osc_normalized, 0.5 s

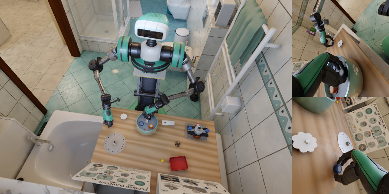R 478 -271 21, 16 -25 -96, 83 55 0, 33, tips 15 22 125, 24 70 126, 6 71 125, -10 40 66, -21 40 59. L 402 46 79, 28 2 -96, -6 100 1, 25, tips 16 -25 125, 24 -65 126, 6 -65 126, -10 -43 56, -22 -42 51. Base. Camera 1046 75 1220, -59 -6 -81, -14 99 3

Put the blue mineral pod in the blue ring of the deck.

[0.000, 0.000, 0.000, 0.000, 0.000, 0.000, 0.49, 0.001, 0.003, -0.006, -0.006, -0.009, -0.004, 0.000, -0.051, 0.000, 0.000, 0.000, 0.000, 0.000, 0.000, 0.000, 0.000, 0.000, 0.000, 0.000, 0.000, 0.000, 0.26, 0.004, 0.039, 0.001, -0.001, -0.058, 0.002, 0.000, -0.053, 0.002, 0.001, 0.014, 0.020, 0.002, 0.008, 0.009, 0.000, 0.000, 0.000]
